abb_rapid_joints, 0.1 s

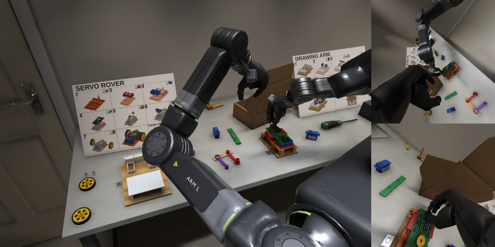R joints 113 67 -108 122 58 -76 80, 479 -308 89, -1 -1 -100, 94 -34 -1, 6, tips 15 36 124, 23 58 125, 6 58 125, -10 40 66, -22 39 60. L joints 96 6 -48 89 90 -91 -29, 438 -92 303, 29 -8 -95, 26 97 0, 22, tips 15 -21 124, 16 -72 125, 6 -44 74, -10 -40 66, -22 -39 59. Torso joints 225. Base. Camera -22 424 667, 70 -42 -57, -54 -84 -4
T_ROB_R: MoveAbsJ [112.7,66.6,-108.2,122.1,57.6,-76.2,80.3], vmax, fine, tool0;
T_ROB_R: g_MoveTo 6.2;
T_ROB_R: Set_thumb [15.0,36.5,124.0];
T_ROB_R: Set_index [23.3,57.7,125.2];
T_ROB_R: Set_middle [6.5,57.7,125.1];
T_ROB_R: Set_ring [-9.6,39.8,66.3];
T_ROB_R: Set_little [-21.6,39.4,59.9];
T_ROB_L: MoveAbsJ [96.1,6.4,-48.3,88.8,89.6,-90.9,-28.8], vmax, fine, tool0;
T_ROB_L: g_MoveTo 21.8;
T_ROB_L: Set_thumb [15.0,-21.0,124.4];
T_ROB_L: Set_index [15.5,-71.9,125.1];
T_ROB_L: Set_middle [6.4,-43.7,73.9];
T_ROB_L: Set_ring [-10.2,-40.1,66.0];
T_ROB_L: Set_little [-21.7,-39.0,59.3];
Set_torso [224.8];
Set_base [0.0,0.0,0.0];

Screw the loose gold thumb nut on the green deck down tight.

T_ROB_R: MoveAbsJ [111.9,73.9,-107.0,119.6,66.8,-58.7,46.9], vmax, fine, tool0;
T_ROB_R: g_MoveTo 6.3;
T_ROB_R: Set_thumb [15.1,36.2,124.0];
T_ROB_R: Set_index [23.3,57.9,125.3];
T_ROB_R: Set_middle [6.7,57.6,125.5];
T_ROB_R: Set_ring [-9.7,39.8,66.5];
T_ROB_R: Set_little [-21.5,39.4,60.0];
T_ROB_L: MoveAbsJ [95.9,6.4,-48.4,88.7,89.5,-90.9,-29.0], vmax, fine, tool0;
T_ROB_L: g_MoveTo 22.2;
T_ROB_L: Set_thumb [15.1,-20.8,124.4];
T_ROB_L: Set_index [15.5,-71.1,125.1];
T_ROB_L: Set_middle [6.4,-43.9,74.0];
T_ROB_L: Set_ring [-10.2,-40.2,65.8];
T_ROB_L: Set_little [-21.5,-38.9,59.2];
Set_base [0.0,0.1,0.0];
